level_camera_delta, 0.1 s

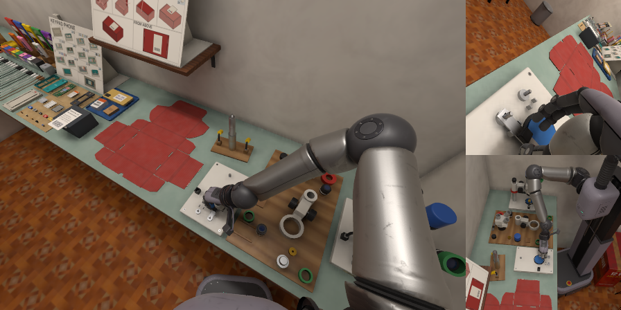R -60 630 245, 0 100 0, -87 0 49, 26, tips 12 20 105, 20 59 105, 5 59 106, -8 34 55. Base. Camera 683, 0 81 59, 100 0 0

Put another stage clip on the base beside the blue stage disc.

R500446506500500500501t500499500i500501500m500500500r500500500
